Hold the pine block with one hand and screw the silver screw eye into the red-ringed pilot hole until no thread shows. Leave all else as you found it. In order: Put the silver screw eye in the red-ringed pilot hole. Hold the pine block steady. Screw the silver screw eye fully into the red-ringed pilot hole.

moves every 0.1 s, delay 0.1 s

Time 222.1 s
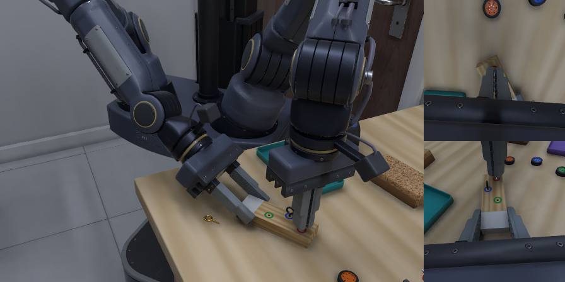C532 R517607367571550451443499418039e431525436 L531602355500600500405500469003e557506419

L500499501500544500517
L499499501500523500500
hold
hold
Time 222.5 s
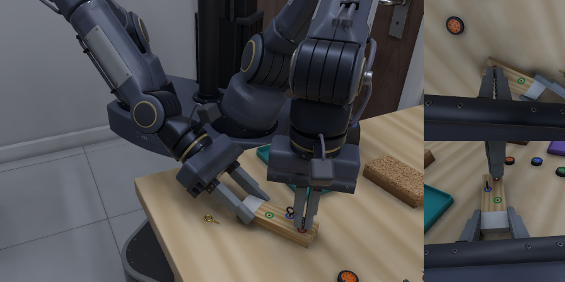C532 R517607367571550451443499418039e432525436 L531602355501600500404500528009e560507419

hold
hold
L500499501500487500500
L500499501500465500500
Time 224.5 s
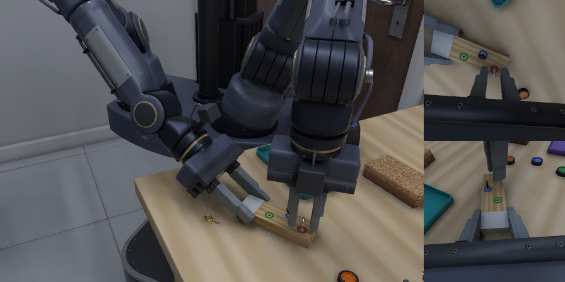C532 R517607367571550451443499418039e431526436 L532602355500600500599500483020e550503420

L499499502499444500500
L499499501499443500500
L500499501500443500500
L500499501500443500500
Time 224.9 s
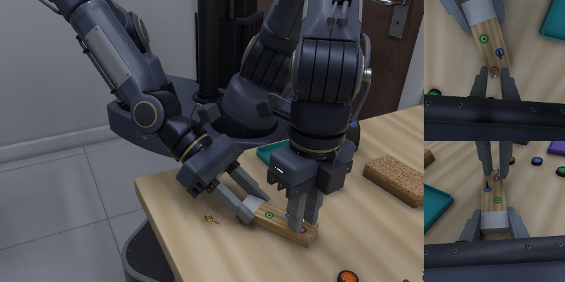C532 R517607367571550451443499418039e431526436 L531602355500600500578500562020e548502421

L500499501500444500500
L500499501500443500500
L499499501500442500500
L499499502499443500500
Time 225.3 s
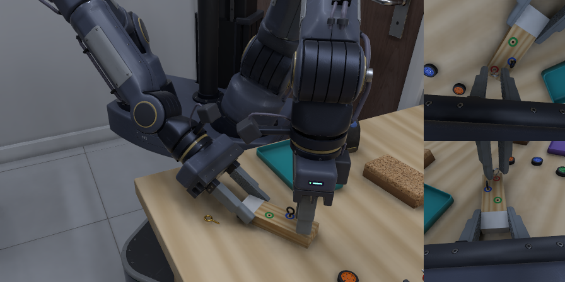C532 R517607367571550451443499418039e431526436 L532602355500600500506500600020e544502421

L500499502499444500500
L500499501500444500500e494499499
L499499501500442500492
L500499501500443500500
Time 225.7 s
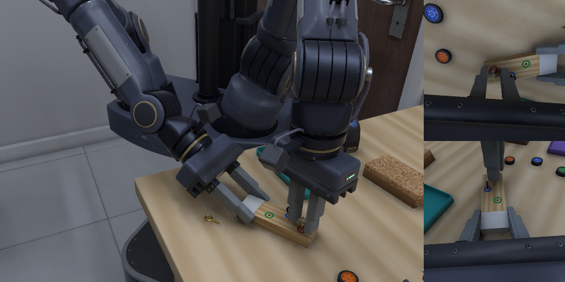C532 R517607367571550451443499418039e431525436 L531602355500600500430500572020e541501421

L500499501500456500500
L500499501500478500500
hold
hold
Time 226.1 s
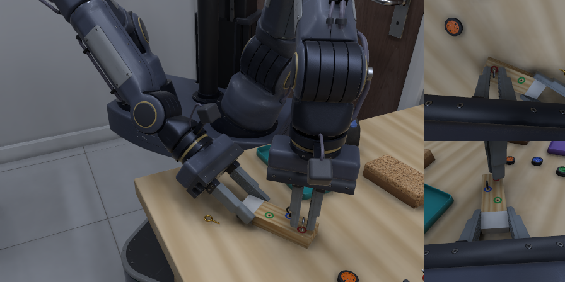C532 R517607367571550451443499418039e432525435 L532602355500600500404500528012e538501421

hold
hold
hold
L499499501500500500488
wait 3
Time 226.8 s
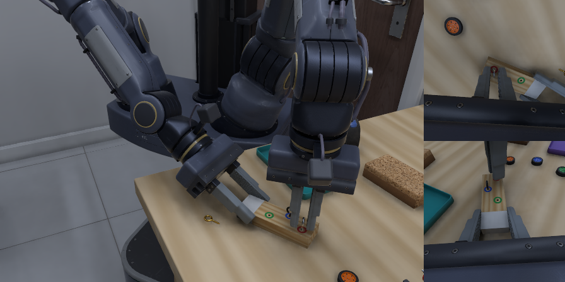C532 R517607367571550451443499418039e432525436 L531602355500600500404500528007e538501421

hold
hold
L500499502500513500500
L500499502500535500500
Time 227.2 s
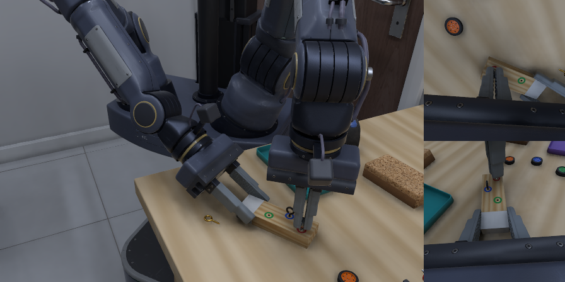C532 R517607367571550451443499418039e432525436 L531602355500600500405500530003e538501421

L500499501500551500500
L499499501500556500500
L499499501500557500500
L499499502500558500500
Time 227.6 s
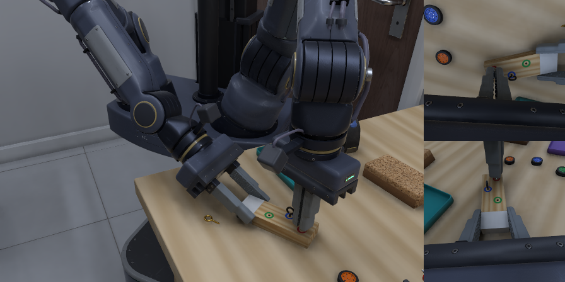C532 R517607367571550451443499418039e432525436 L532602355500600500449500586003e541501421

L500499501500558500500
L500499501500557500500
L500499501500556500500
L499499501500556500500
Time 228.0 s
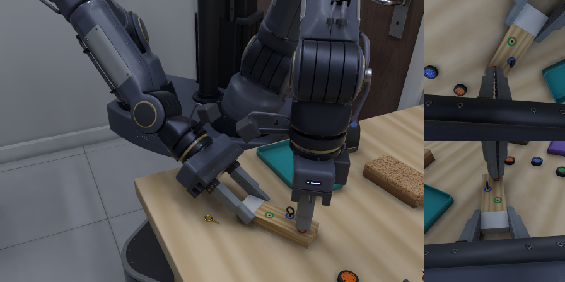C532 R517607367571550451443499418039e432525436 L532602355500600500530500595003e545502421

L499499501500557500500
L499499501500557500500
L500499501500558500500
L500499501500558500500
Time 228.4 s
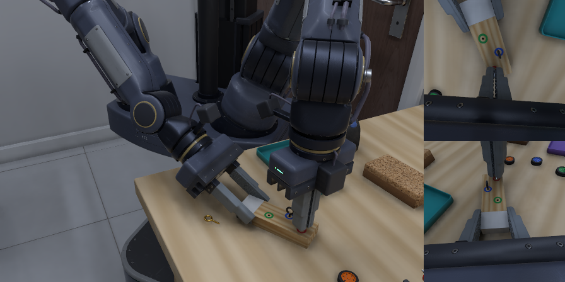C532 R517607367571550451443499418039e432525436 L531602355500600500591500542003e548502420

L500499501500558500500
L499499501500557500500
L499499501500557500500
L499499501500557500500
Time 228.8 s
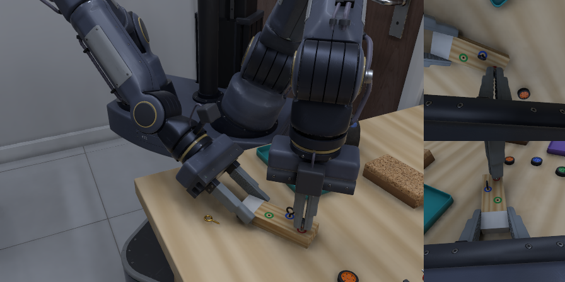C532 R517607367571550450443499418039e432525436 L532602355500600500592500461003e551503420

L500499502500557500500
L500499502500557500500
L499499502500558500500
L499499501500557500500
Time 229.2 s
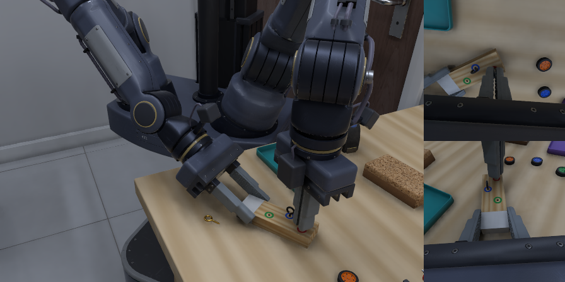C532 R517607367571550451443499418039e432525436 L532602355500600500533500405003e553504420

L499499501500558500500
L499499501500557500500
L499499502500557500500
L499499502500557500500
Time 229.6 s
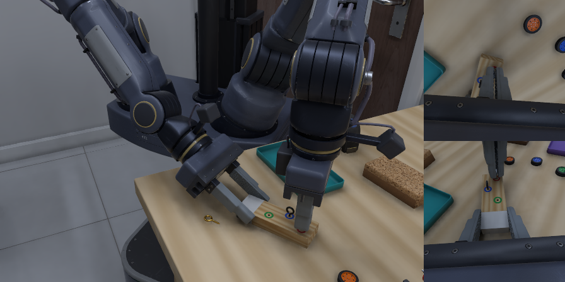C532 R517607367571550451443499418039e432525436 L531602355500600500451500413003e555505419

L500499502500557500500
L500499501500557500500
L499499501500558500500
L499499501500557500500
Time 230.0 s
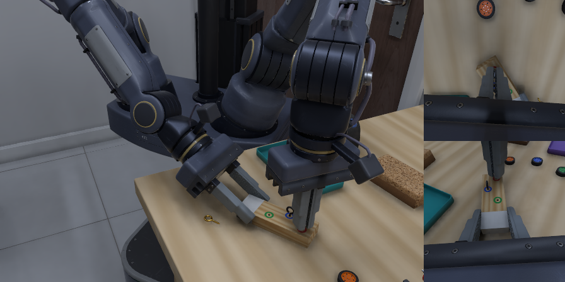C532 R517607367571550451443499418039e432525436 L532602355500600500402500478003e558506419

L499499502500544500517
L500499502500523500500
hold
hold
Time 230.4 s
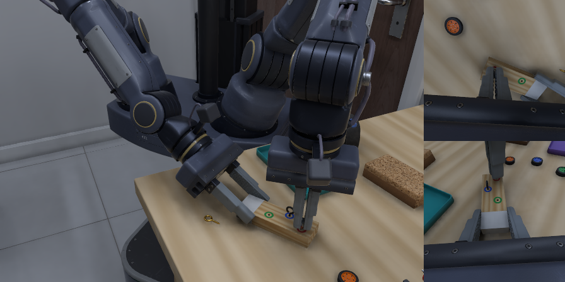C532 R517607368571550451443499418039e431525436 L532602355501600500404500529003e559507419

hold
hold
hold
hold
L499499501500487500500
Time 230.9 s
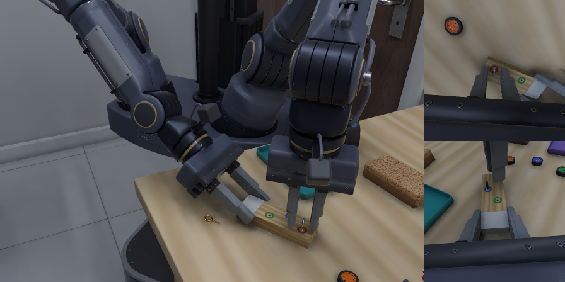C532 R517607367571550451443499418039e431525435 L532602355500600500404500529020e559507419

L499499501500465500500
L499499501500449500500
L500499501500444500500
L500499501500442500500
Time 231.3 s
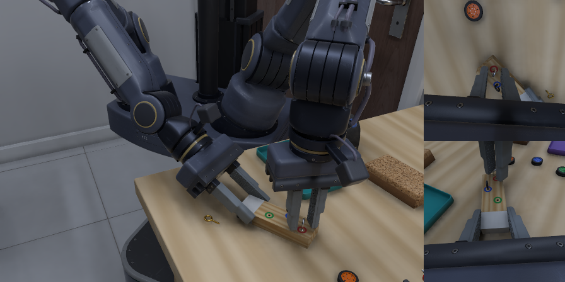C532 R517607367571550451443499418039e431525435 L531602355500600501403500476020e558506419

L500499501499443500500
L500499501499443500500
L499499501500444500500
L499499501500443500500
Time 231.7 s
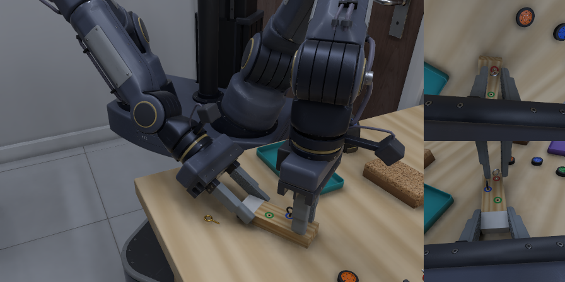C532 R517607367571550451443499418039e431525435 L532602355500600500453500412020e556505420

L500499501500443500500
L500499501500443500500
L499499501500443500500
L499499501500443500500
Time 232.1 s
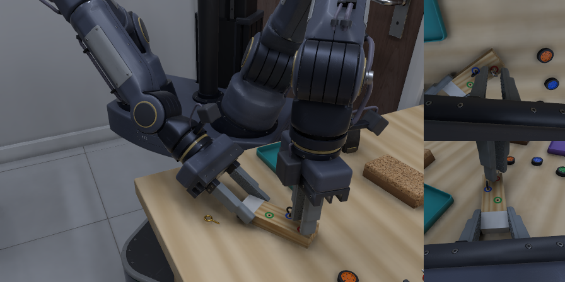C532 R517607367571550451443499418039e431525435 L532602355500600500534500406020e553504420

L500499502500442500500
L500499502500443500500e497500499
L500499501500444500500
L500499501500444500500
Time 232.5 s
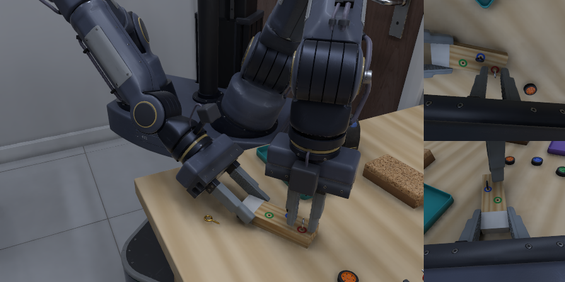C532 R517607367571550451443499418039e431525435 L531602355500600500593500463020e551503420

L499499501500444500500
L499499501500443500500
L500499501500443500500
L500499501499444500500
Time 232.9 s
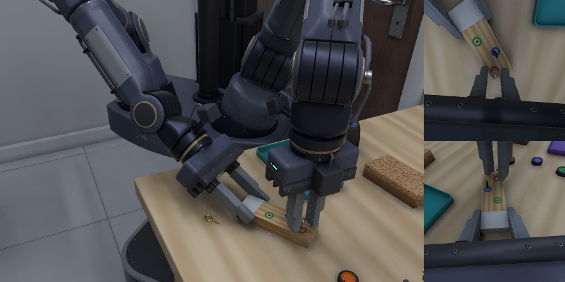C532 R517607367571550451443499418039e431525436 L531602355500600500589500545020e549503420

L500499501499444500500
L499499501500444500500
L499499501500443500500
L500499501500442500500
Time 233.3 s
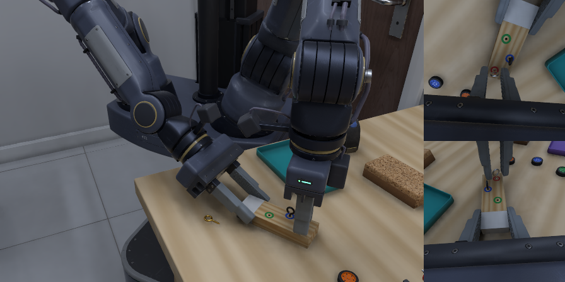C532 R517607367571550451443499418039e431525436 L531602355500600500528500596020e545502420

L500499502500442500500
L499499502500443500500
L499499501500444500500
L500499501500443500492
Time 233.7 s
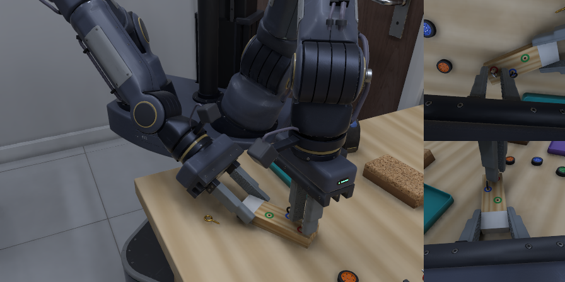C532 R517607367571550451443499418039e431525435 L531602355500600500447500585020e542501421

L500499501499443500500
L499499501499456499500
L499499501500478500500
L500499501500494500500
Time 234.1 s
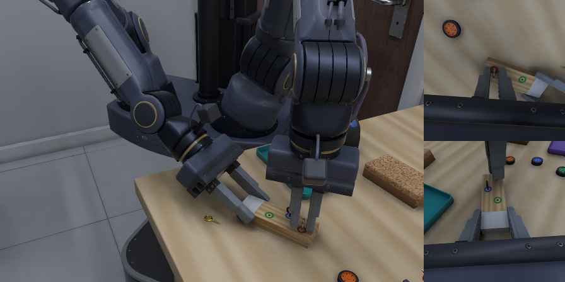C532 R517607367571550451443499418039e431525435 L531602355500600500405500530012e537501421

hold
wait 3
L499499501500500500488
hold
hold
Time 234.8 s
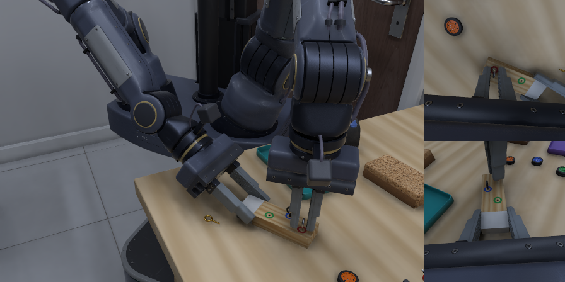C532 R517607367571550451443499418039e431525435 L531602355500600500404500529012e537501421

hold
hold
hold
L500499502500512500500
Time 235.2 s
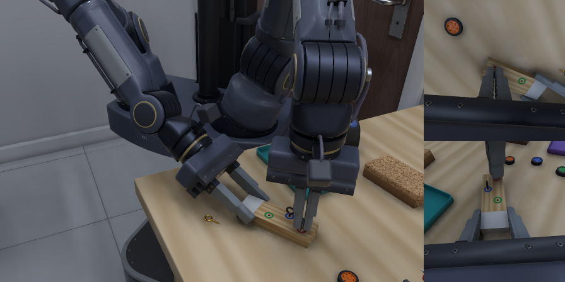C532 R517607367571550451443499418039e431525436 L531602355500600500404500529003e537501421

L500499502500535500500
L500499501500552500500
L499499501500556500500
L499499501500556500500
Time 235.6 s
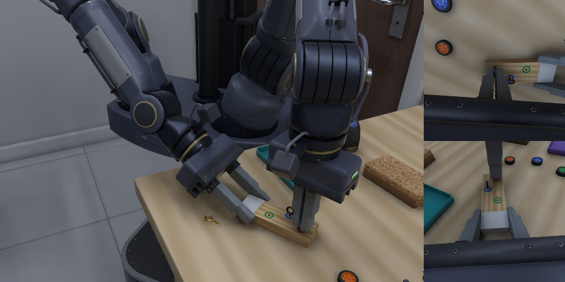C532 R517607367571550451443499418039e431525436 L532602355500600500433500574003e540501421

L499499502500556500500
L500499502500557500500
L500499501500557500500
L500499501500557500500
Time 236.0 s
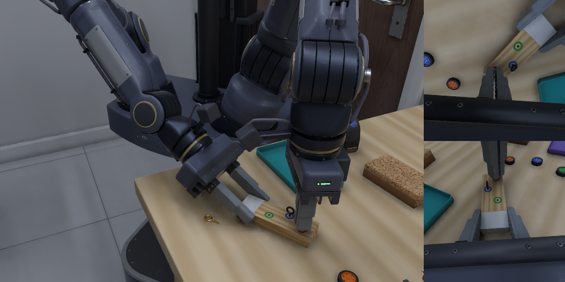C532 R517607367571550451443499418039e432525436 L532602355500600500509500600003e544501421

L499499501500557500500
L499499501500558500500
L499499501500557500500
L500499501500556500500
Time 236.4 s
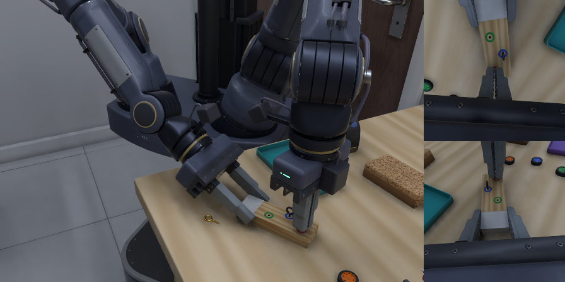C532 R517607367571550451443499418039e432525436 L531603355500600500580500560003e547502420

L500499501500557500500
L500499501500557500500
L499499501500558500500
L499499501500556500500
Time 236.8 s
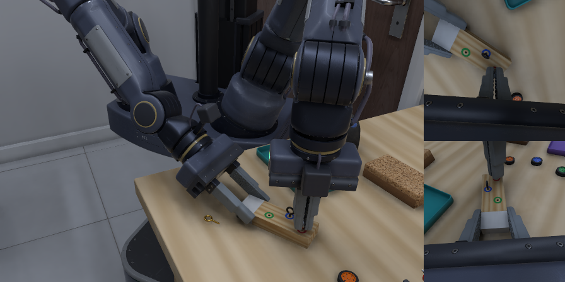C532 R517607367571550451443499418039e432525436 L532603355500600500598500480003e550503420

L499499501500557500500
L499499501500558500500
L500499502500557500500
L500499502500556500500
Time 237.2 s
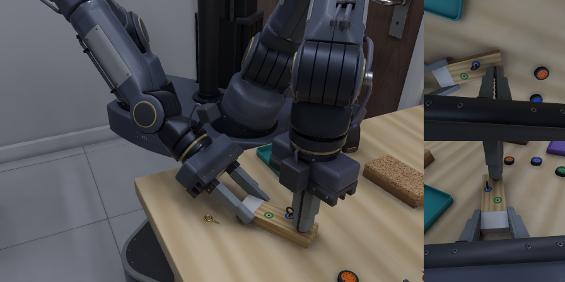C532 R517607367571550450443499418039e432525436 L531603355500600500551500414003e552504420

L499499502500557500500
L499499501500557500500
L499499501500558500500
L499499501500556500500
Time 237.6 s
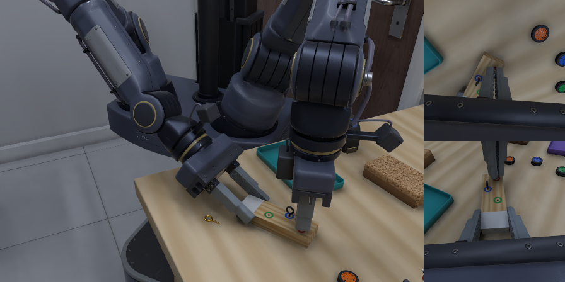C532 R517607367571550451443500418039e431525436 L532603355500600500470500405003e555505419

L499500502500557500500
L499499502500557500500
L500499502500557500500e510505498
L499499501500558500500
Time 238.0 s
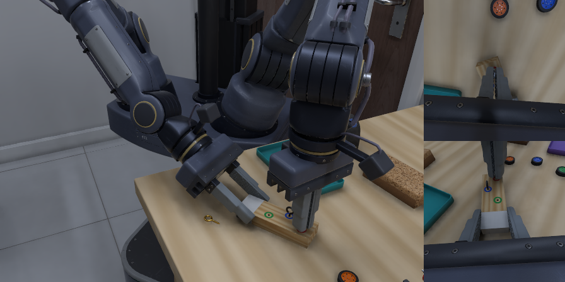C532 R517607367571550451443499418039e431525436 L531603355501600500409500458003e557506419

L500500501500558500500
L499499501500545500517
L500499502500522500500
hold
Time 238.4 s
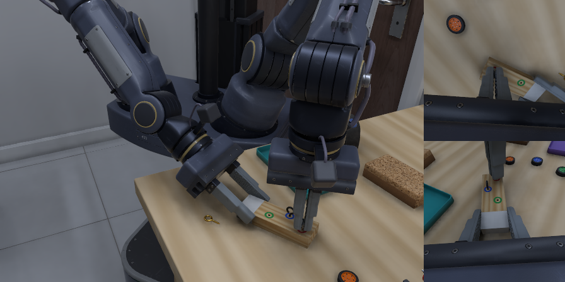C532 R517607367571550451443499418039e431525436 L532603355501600500404501527003e560507418

hold
hold
hold
L499499501500487500500
L499499501500465500500
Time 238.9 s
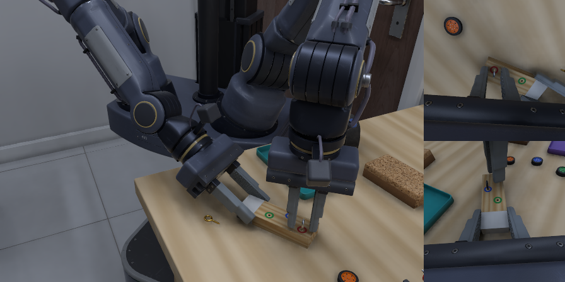C532 R517607367571550451443499418039e431525436 L532603355500600500404500529020e560507419

L500499501500449500500
L500499501500443500500
L499499501500443500500
L499499501500442500500
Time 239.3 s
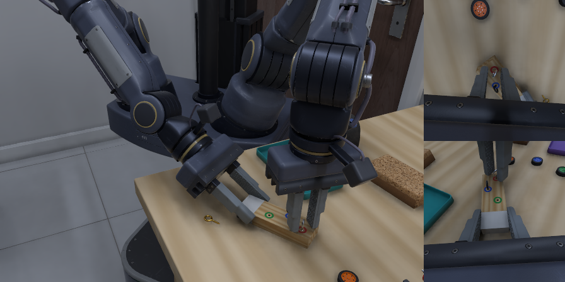C532 R517607367571550451443499418039e431525436 L532603355500600501406500466020e558506419

L500499501499443500500
L500499501500443500500
L500498501500444500500
L499499501500442500500
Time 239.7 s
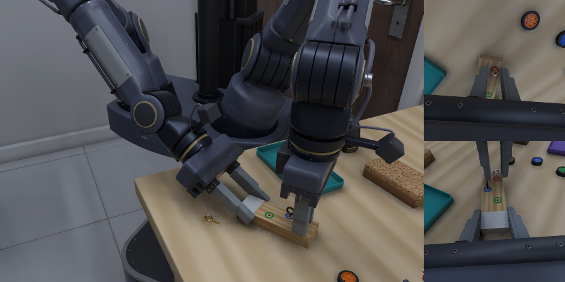C532 R517607367571550451443499418039e431525436 L532603355500600500462500407020e556505419

L499499501500444500500
L500499501500444500500
L500499501500443500500
L500499502500443500500
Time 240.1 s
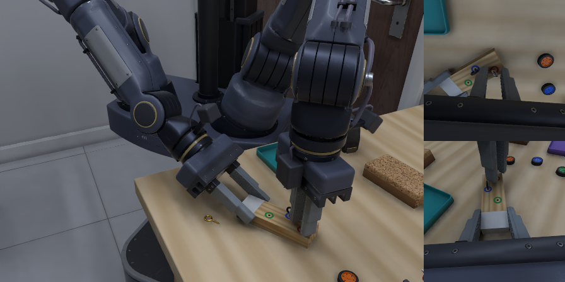C532 R517607367571550451443499418039e431525436 L531603355499600500544500410020e553504420

L499499501500443500500
L499499501500444500500
L500499501500444500500
L500499501500444500500
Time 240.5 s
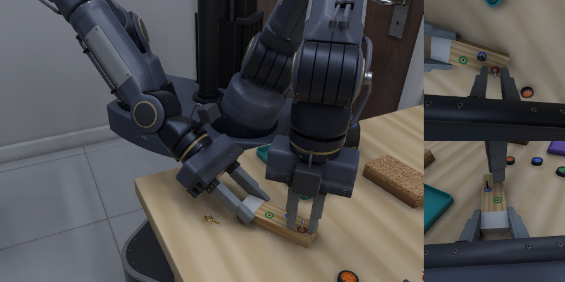C532 R517607367571550451443499418039e431525436 L531603355500600500596500473020e551503420

L500499501500444500500
L500499501500442500500
L499499501500443500500
L499499501500443500500
